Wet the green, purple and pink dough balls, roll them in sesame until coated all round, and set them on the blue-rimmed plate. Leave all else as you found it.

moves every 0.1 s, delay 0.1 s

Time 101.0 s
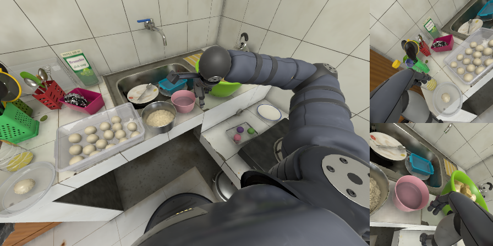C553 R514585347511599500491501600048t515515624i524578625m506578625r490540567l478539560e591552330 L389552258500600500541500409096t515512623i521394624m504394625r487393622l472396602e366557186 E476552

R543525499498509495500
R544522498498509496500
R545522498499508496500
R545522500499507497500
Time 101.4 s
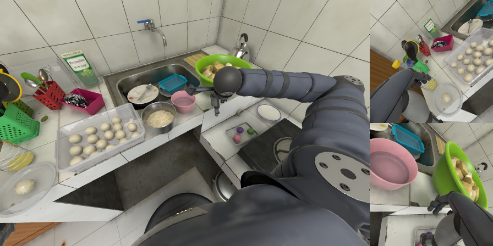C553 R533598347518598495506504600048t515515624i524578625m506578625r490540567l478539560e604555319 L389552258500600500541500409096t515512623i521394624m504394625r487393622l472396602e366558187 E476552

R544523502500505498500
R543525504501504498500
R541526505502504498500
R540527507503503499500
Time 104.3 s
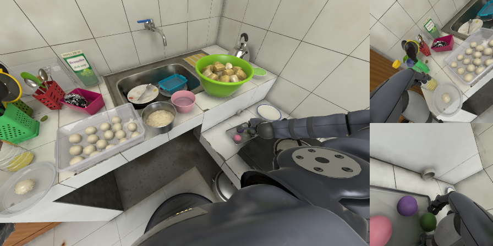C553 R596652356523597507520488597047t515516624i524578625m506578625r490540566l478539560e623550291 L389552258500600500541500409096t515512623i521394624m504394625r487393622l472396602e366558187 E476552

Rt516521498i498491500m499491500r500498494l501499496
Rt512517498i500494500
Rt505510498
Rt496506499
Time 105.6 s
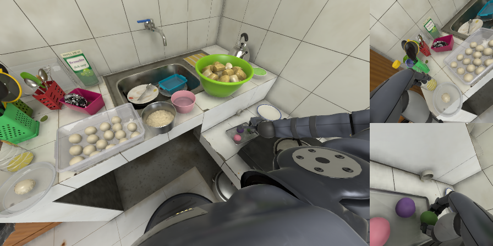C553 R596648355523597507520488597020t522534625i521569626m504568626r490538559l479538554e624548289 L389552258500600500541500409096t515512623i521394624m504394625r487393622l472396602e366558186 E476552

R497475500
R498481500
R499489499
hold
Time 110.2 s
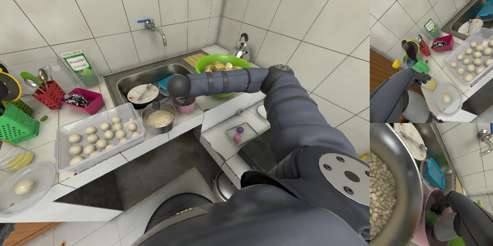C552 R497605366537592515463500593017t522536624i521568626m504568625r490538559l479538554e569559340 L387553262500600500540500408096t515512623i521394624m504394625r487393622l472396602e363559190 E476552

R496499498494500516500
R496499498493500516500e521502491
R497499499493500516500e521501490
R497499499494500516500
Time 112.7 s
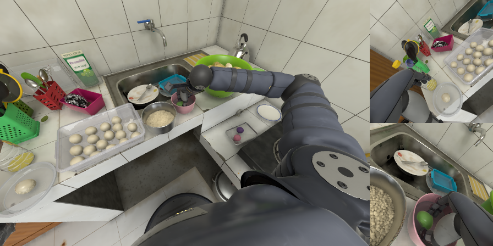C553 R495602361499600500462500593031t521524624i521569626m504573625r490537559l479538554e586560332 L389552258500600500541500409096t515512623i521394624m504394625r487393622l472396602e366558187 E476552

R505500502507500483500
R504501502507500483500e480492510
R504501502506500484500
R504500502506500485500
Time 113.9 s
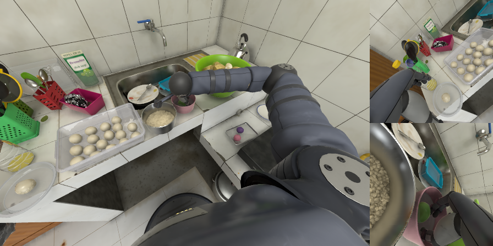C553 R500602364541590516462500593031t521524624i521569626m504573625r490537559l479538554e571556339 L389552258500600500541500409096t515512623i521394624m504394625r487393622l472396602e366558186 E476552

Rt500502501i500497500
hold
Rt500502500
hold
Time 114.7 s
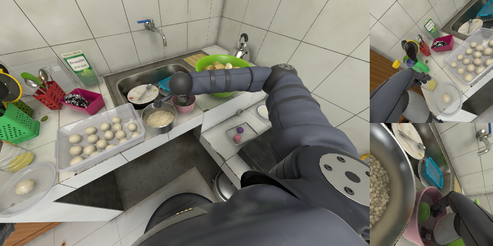C553 R500602364541590516462500593028t521527625i521566626m504573625r490537559l479538554e571556339 L389552258500600500541500409096t515512623i521394624m504394625r487393622l472396602e366558186 E476552

hold
R500497500498500506500
R500496500495500513500
R499497499494500516500
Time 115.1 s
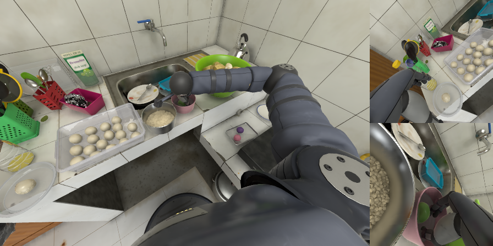C553 R500601364538591515462500593028t521527625i521566626m504573625r490537559l479538554e572556338 L389552258500600500541500409096t515512623i521394624m504394625r487393622l472396602e366558186 E476552

R496499498493500517500
R495500498493500517500
R495501498493500517500
R496502498493500517500
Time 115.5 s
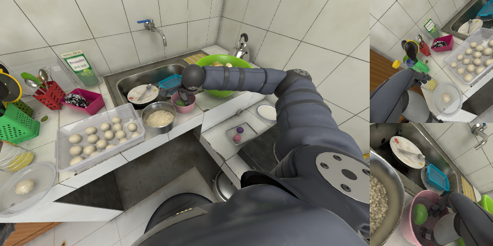C553 R497601363513599505462500593028t521527625i521566626m504573625r490537559l479538554e582558334 L389552258500600500541500409096t515512623i521394624m504394625r487393622l472396602e366558186 E476552

R497502498493500517500
R498504499494500516500e519502488
R499504499495500513500
R499497500498500505500
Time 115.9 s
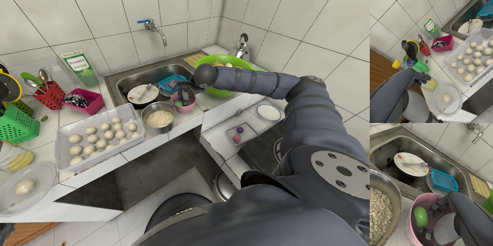C553 R495602362488599495462500593028t521527625i521566626m504573625r490537559l479538554e590560329 L389552258500600500541500409096t515512623i521394624m504394625r487393622l472396602e366558186 E476552

R499491500502500496500
R498484500504500490500
R498478500504500488500
R497472498503500492500
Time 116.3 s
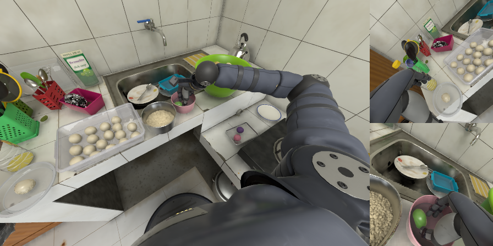C553 R494598362490599496462500593028t521527625i521566626m504573625r490537559l479538554e589559330 L389552258500600500541500409096t515512623i521394624m504394625r487393622l472396602e366558186 E476552

R495468494502500495500
R488467486502500494500
R479470478503500492500
R471481471504500490500e452479517
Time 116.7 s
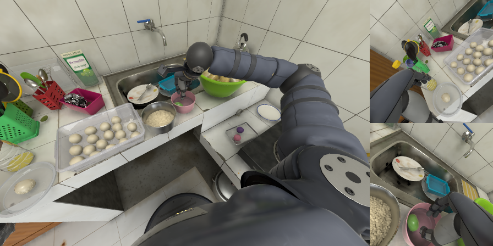C553 R492585359501600500462500593028t521527625i521566626m504573625r490537559l479538554e581553335 L389552258500600500541500409096t515512623i521394624m504394625r487393622l472396602e366558186 E476552

R468494467505500488500e446481516
R469504467505500487500e443475511
R470509469505500488500e444465504
R476510474504500491500e454470499
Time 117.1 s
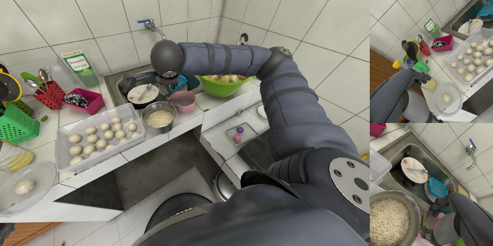C553 R480581345518598507462500593028t521527625i521566626m504573625r490537559l479538554e558543341 L389552258500600500541500409096t515512623i521394624m504394625r487393622l472396602e366558186 E476552

R483508481503500494500e467479497
R492505490501500496500e480488497
hold
R500500500
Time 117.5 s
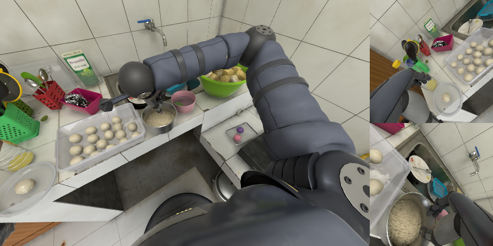C552 R471586340529595512463499593028t521527625i521566626m504573625r490537559l479538554e541534343 L387554262500600500540500408096t515512623i521394624m504394625r487393622l472396602e363559191 E476552

hold
hold
hold
R506497507498500504500t494491500i502511500m502504500r500503507l500501503e515496499
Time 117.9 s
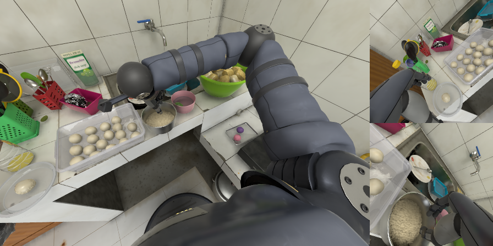C553 R472584337529595512462500593028t521527625i521566626m504573625r490537559l479538554e542533340 L389552258500600500541500409096t515512623i521394624m504394625r487393622l472396602e366558186 E476552

R512495514497500508500e533498500
R519497519496500511500e544506499
R522500524494500514500l500500502
R524502527493500516500
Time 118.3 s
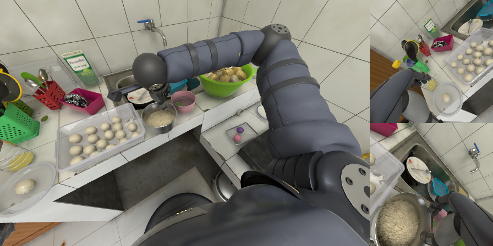C552 R475585345519598508463500593043t515519625i523576626m506576625r491540566l479539557e553535342 L387554262500600500540500408096t515512623i521394624m504394625r487393622l472396602e363560191 E476552

R525504527494500516500
R525506526494500515500l500501501
R523506525494500515500
R519506522495500513500
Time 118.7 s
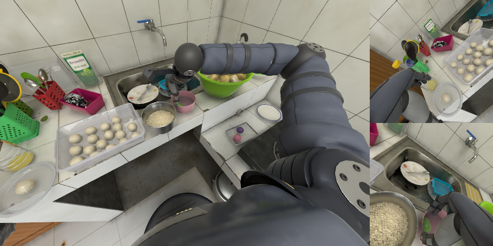C553 R486585353495600498462500593044t515518625i523577626m506577625r490540566l479539559e579542335 L389552258500600500541500409096t515512623i521394624m504394625r487393622l472396602e366558186 E476552

R515505516497500509500
R508503508498500505500
hold
hold
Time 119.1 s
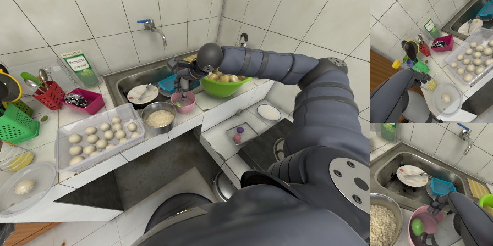C553 R492587360481598492462500593044t515518625i523577626m506577625r490540566l478539559e591547329 L389552258500600500541500409096t515512623i521394624m504394625r487393622l472396602e366558186 E476552

hold
R500500500
hold
R501504501500500501500
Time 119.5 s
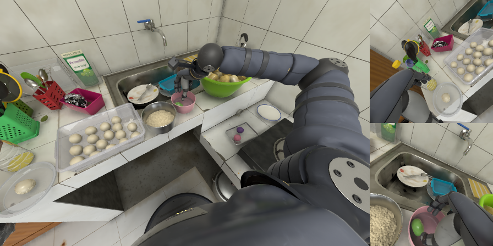C553 R492587360481598492462500593044t515518625i523577626m506577625r490540566l478539559e591548329 L389552258500600500541500409096t515512623i521394624m504394625r487393622l472396602e366558186 E476552

R502512501498500504500
R502521501497500508500
R501530501496500510500e513512491
R499532500496500509500
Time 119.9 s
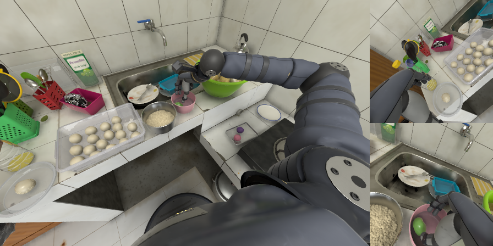C552 R491593364474596490463500593044t515518625i523577626m506577625r490540566l478539559e592552329 L387554262500600500540500408096t515512623i521394624m504394625r487393622l472396602e363559190 E476552

R496527498498500506500
R496518498499500503500
hold
R499504500t501496500
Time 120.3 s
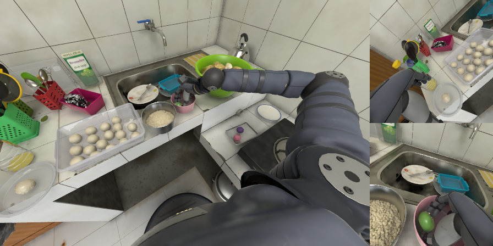C553 R491603360465593486462499593040t515521624i523577626m506575625r490540566l478539559e596555326 L389552258500600500541500409096t515512623i521394624m504394625r487393622l472396602e366558186 E476552

Rt501494500
Rt501493500m500503500
Rt501492500m500504500
Rt501491500
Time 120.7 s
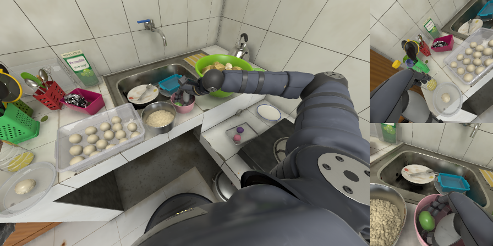C553 R491603360465593486462499593039t515522624i523577626m506574625r490540566l478539559e596555326 L389552258500600500541500409096t515512623i521394624m504394625r487393622l472396602e366558187 E476552

Rm500505500
Rt501489501m500506500
hold
Rt501488501m499507500
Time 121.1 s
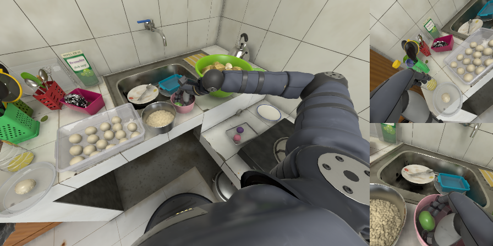C553 R491603361465593486462499593039t515522624i523577626m506574625r490540566l478539559e596555326 L389552258500600500541500409096t515512623i521394624m504394625r487393622l472396602e366558187 E476552

Rt501487500
Rm499508500
Rt501486499m500509500
hold
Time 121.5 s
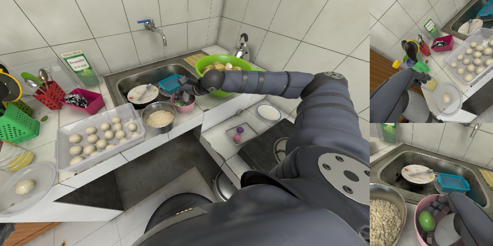C553 R491603360465593486462499593039t515521624i523577626m506573625r490540566l478539559e596555326 L389552258500600500541500409096t515512623i521394624m504394625r487393622l472396602e366558187 E476552

Rt501484500m500510501
Rt501482500m500511500
Rt501481500m500511500
Rt501481500m500511500
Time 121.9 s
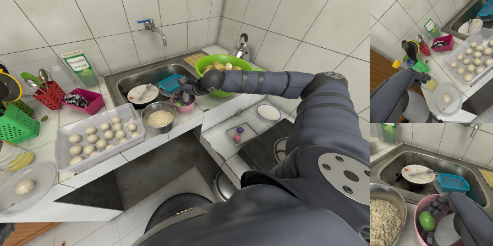C553 R491603361465593486462499593038t515522624i523577626m506574625r490540566l478539559e596555326 L389552258500600500541500409096t515512623i521394624m504394625r487393622l472396602e366558186 E476552

Rt501479500m500513500
Rt501478500
Rt509506501i498490500m497491500r499498494l501499495
Rt513506501m496491500
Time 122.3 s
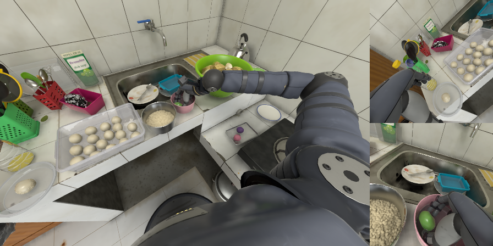C553 R491603361465593486462499593038t515523624i523577626m506573625r490540566l478539559e596555326 L389552258500600500541500409096t515512623i521394624m504394625r487393622l472396602e366558187 E476552

Rt513507500r500498494
Rt508505500i499495499
Rt504504500l500499499
Rt500504500
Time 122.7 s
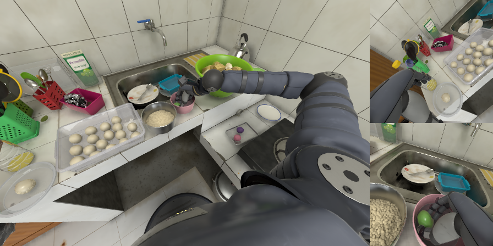C553 R491604360465593486462500593026t527527625i522569626m503565625r490538560l479538554e596555326 L389552258500600500541500409096t515512623i521394624m504394625r487393622l472396602e366558186 E476552

Rt496504500l500498500
Rt492504500l501499501
Rt495504500l501500501
hold
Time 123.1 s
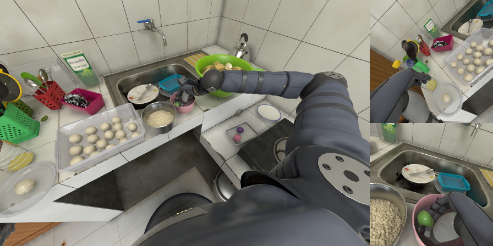C553 R491604360466593486462500593024t524528626i521569626m503565625r490538559l479537554e596555326 L389552258500600500541500409096t515512623i521394624m504394625r487393622l472396602e366558186 E476552

Rl500501500
hold
hold
R503499501502500495500
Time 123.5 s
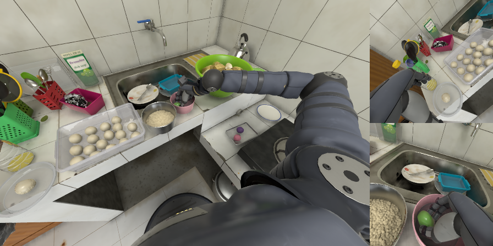C553 R490604360465593486462500593023t522528626i521569626m503565625r490538559l479537554e596555326 L389552258500600500541500409096t515512623i521394624m504394625r487393622l472396602e366558186 E476552

R506498502505500489500
R506498502505500487500
R506499502505500488500
R504500501503500493500
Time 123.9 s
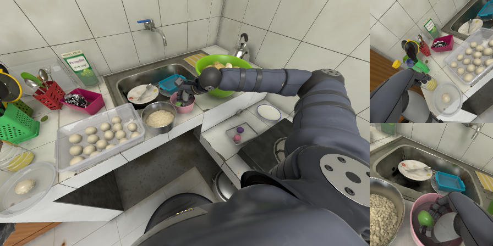C553 R493603361478597491462500593023t522529626i521568626m503565625r490538559l479538554e593554328 L389552258500600500541500409096t515512623i521394624m504394625r487393622l472396602e366558186 E476552

hold
hold
R500500500
Rt493497498i503499500m503503500r500501505l500502506
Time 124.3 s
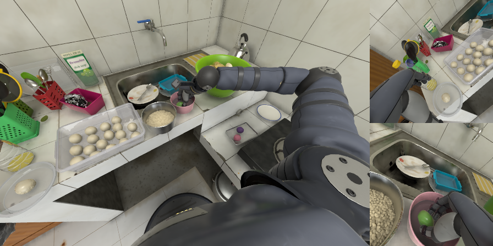C553 R494603362484598494462500593022t522529626i521568626m503565625r490538559l479538554e592553329 L389552258500600500541500409096t515512623i521394624m504394625r487393622l472396602e366558186 E476552

Rt491489497i504507499m503510500
Rt492487497i503508499m503509500l500502505
Rt497491499i501506500l501501503
Rt501498500i499501500m501503500r500501501l501500500
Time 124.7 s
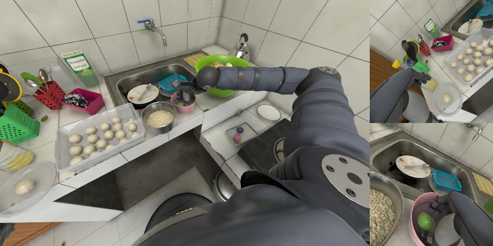C553 R494603362484598493462500593038t514520624i525573625m506572625r490539564l478539560e592553329 L389552258500600500541500409096t515512623i521394624m504394625r487393622l472396602e366558186 E476552

Rt502499501r500501501
Rt503498501i499499500m501504500r500501501
R500501500500500499500r500501501l500499500
R498501500t502497501
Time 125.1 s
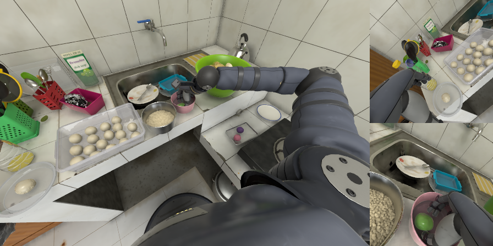C553 R494603361484598493462500593039t514520624i524575625m506573625r491540565l479539560e592553329 L389552258500600500541500409096t515512623i521394624m504394625r487393622l472396602e366558186 E476552

R495501499501500498500m500503501
R494502498501500498500m500503501
R496501498501500498500
R498501499t501496500
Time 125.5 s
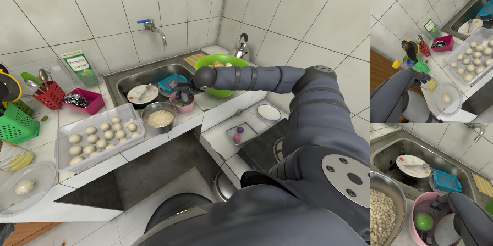C553 R493603361486599495462500593039t515520624i524574625m507575626r491540566l479539560e589553330 L389552258500600500541500409096t515512623i521394624m504394625r487393622l472396602e366558186 E476552

hold
hold
Rt506507500i497493500m497494499r499498494l500499494
Rt511509500i497492500m496489499
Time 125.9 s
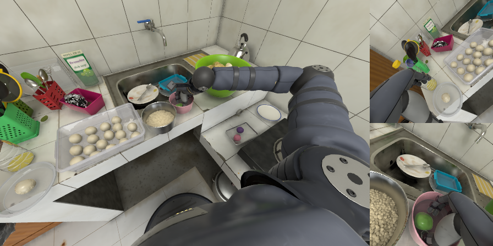C553 R492603361487599495462500593039t515520624i524574625m507575626r491540566l479539560e589553331 L389552258500600500541500409096t515512623i521394624m504394625r487393622l472396602e366558186 E476552

Rt512508500r500498494
Rt503505500
Rt497504500
Rt495503500
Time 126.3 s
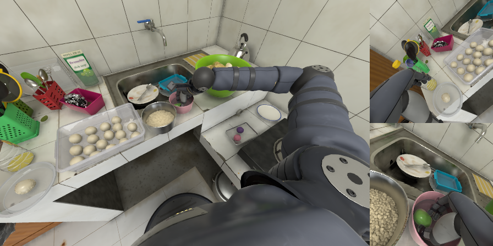C553 R492604361488599495462500593024t527527625i521568625m503564625r490538559l479538554e589553331 L389552258500600500541500409096t515512623i521394624m504394625r487393622l472396602e366558186 E476552

hold
hold
hold
Rt499499500i500499500m501508501
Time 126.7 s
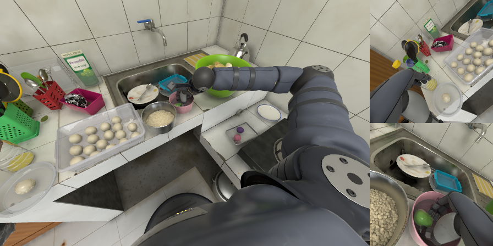C553 R492604361487599495462500593023t522528625i521568625m503564625r490538559l479538554e589553331 L389552258500600500541500409096t515512623i521394624m504394625r487393622l472396602e366558186 E476552

Rt499498500m501509501
Rm501508500
hold
hold
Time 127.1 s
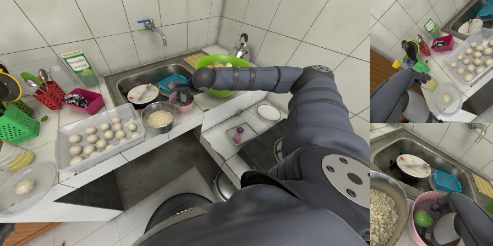C553 R492604361487599495462500593030t521526625i521568626m504573625r490538559l479538554e589553331 L389552258500600500541500409096t515512623i521394624m504394625r487393622l472396602e366558186 E476552

Rm500502500
hold
hold
Rm500500501
